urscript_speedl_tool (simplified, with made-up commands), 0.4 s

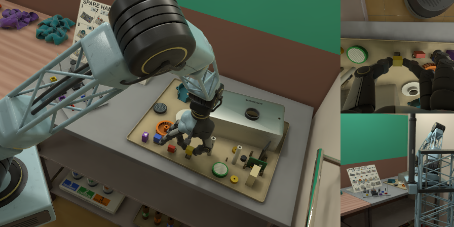R 156 917 723, -3 100 2, -89 -3 45, 19, tips 0 -22 175, 30 100 174, 0 21 178, -30 100 174. Base. Camera 1823, 7 72 69, 100 -9 0

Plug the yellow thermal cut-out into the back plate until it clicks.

speedl(in_tool([-0.003, 0.041, -0.177, 0.00, 0.01, 0.01]), a=5)
rq_move(247)
set_thumb([0.000, 0.000, 0.000])
set_index([0.000, 0.000, 0.000])
set_middle([0.000, 0.000, 0.000])
set_ring([0.000, 0.000, 0.000])
set_base([0.000, 0.000, 0.000])
